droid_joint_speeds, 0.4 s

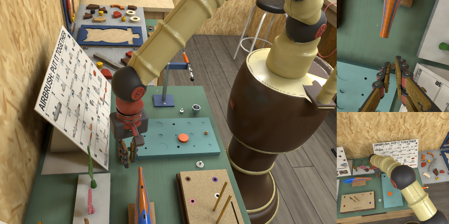R joints -30 42 17 73 0 47 101, 644 355 49, 1 0 -100, 94 33 1, 10. Torso joints 256. Base. Camera 634 854 713, -13 -72 -68, -99 9 10

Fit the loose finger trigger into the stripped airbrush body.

[0.10, -0.49, 0.12, 0.48, 0.00, -0.12, 0.13, 0.95, 0.000, 0.000, 0.000, 0.000]
